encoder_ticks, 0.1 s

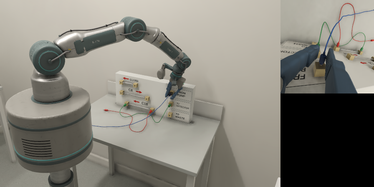R joints 56 72 56 18 62 -42, 468 -536 993, 15 27 -95, 39 87 31, 21. Torso joints 410. Base. Camera -914 -456 1615, 91 6 -41, 7 -100 2
2689,2863,2680,2251,2758,1571,21,410,0,0,2048

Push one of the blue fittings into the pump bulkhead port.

2690,2863,2678,2251,2761,1571,0,410,0,0,2048
